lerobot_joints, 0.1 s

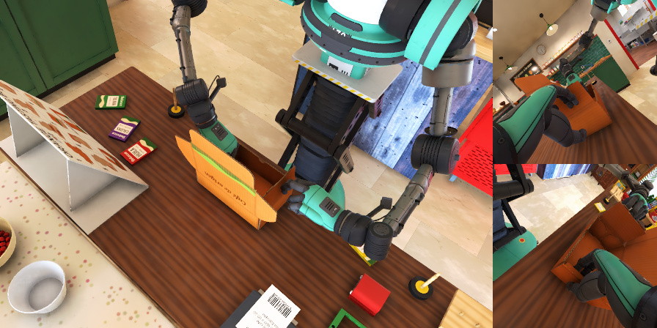R joints 67 47 -84 97 95 -60 -54, 425 -105 923, 3 -12 -99, -10 99 -12, 2, tips 17 36 124, 21 54 124, 2 52 121, -10 43 55, -22 42 50. L joints 20 26 -7 82 103 -92 -81, 435 143 977, -3 -62 -78, 2 78 -62, 52, tips 15 -14 124, 24 -80 125, 6 -81 125, -10 -40 66, -22 -39 60. Torso joints 359. Base. Camera 913 310 1750, -50 -34 -80, -63 78 6
{"right_j1.pos": 67.1, "right_j2.pos": 47.0, "right_j3.pos": -84.0, "right_j4.pos": 97.1, "right_j5.pos": 95.2, "right_j6.pos": -59.6, "right_j7.pos": -53.8, "right_grip.pos": 2, "right_thumb_x.pos": 16.8, "right_thumb_y.pos": 35.8, "right_thumb_z.pos": 123.8, "right_index_x.pos": 21.3, "right_index_y.pos": 54.3, "right_index_z.pos": 123.8, "right_middle_x.pos": 1.7, "right_middle_y.pos": 52.0, "right_middle_z.pos": 121.4, "right_ring_x.pos": -10.1, "right_ring_y.pos": 43.5, "right_ring_z.pos": 55.4, "right_little_x.pos": -22.2, "right_little_y.pos": 41.8, "right_little_z.pos": 50.5, "left_j1.pos": 20.4, "left_j2.pos": 26.2, "left_j3.pos": -7.0, "left_j4.pos": 82.0, "left_j5.pos": 102.8, "left_j6.pos": -91.6, "left_j7.pos": -81.0, "left_grip.pos": 54, "left_thumb_x.pos": 14.8, "left_thumb_y.pos": -13.6, "left_thumb_z.pos": 124.2, "left_index_x.pos": 23.6, "left_index_y.pos": -79.9, "left_index_z.pos": 125.1, "left_middle_x.pos": 6.2, "left_middle_y.pos": -81.0, "left_middle_z.pos": 125.1, "left_ring_x.pos": -10.1, "left_ring_y.pos": -40.3, "left_ring_z.pos": 66.3, "left_little_x.pos": -21.8, "left_little_y.pos": -38.9, "left_little_z.pos": 60.0, "t1.pos": 359.2, "forward.pos": 0.0, "left.pos": 0.0, "turn_left.pos": 0.0}

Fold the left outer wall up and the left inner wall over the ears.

{"right_j1.pos": 66.5, "right_j2.pos": 46.8, "right_j3.pos": -84.4, "right_j4.pos": 96.4, "right_j5.pos": 95.1, "right_j6.pos": -59.1, "right_j7.pos": -54.3, "right_grip.pos": 0, "right_thumb_x.pos": 21.4, "right_thumb_y.pos": 75.3, "right_thumb_z.pos": 101.7, "right_index_x.pos": 19.7, "right_index_y.pos": 36.5, "right_index_z.pos": 115.2, "right_middle_x.pos": 5.3, "right_middle_y.pos": 40.2, "right_middle_z.pos": 114.8, "right_ring_x.pos": -10.2, "right_ring_y.pos": 43.3, "right_ring_z.pos": 55.6, "right_little_x.pos": -21.7, "right_little_y.pos": 41.8, "right_little_z.pos": 50.4, "left_j1.pos": 19.7, "left_j2.pos": 22.3, "left_j3.pos": -8.7, "left_j4.pos": 82.3, "left_j5.pos": 102.2, "left_j6.pos": -88.8, "left_j7.pos": -80.9, "left_grip.pos": 54, "left_thumb_x.pos": 14.7, "left_thumb_y.pos": -14.0, "left_thumb_z.pos": 124.0, "left_index_x.pos": 23.5, "left_index_y.pos": -79.7, "left_index_z.pos": 125.1, "left_middle_x.pos": 6.2, "left_middle_y.pos": -81.3, "left_middle_z.pos": 125.3, "left_ring_x.pos": -10.1, "left_ring_y.pos": -40.4, "left_ring_z.pos": 66.3, "left_little_x.pos": -21.5, "left_little_y.pos": -38.9, "left_little_z.pos": 60.1, "t1.pos": 358.8, "forward.pos": 0.1, "left.pos": -0.1, "turn_left.pos": 0.0}
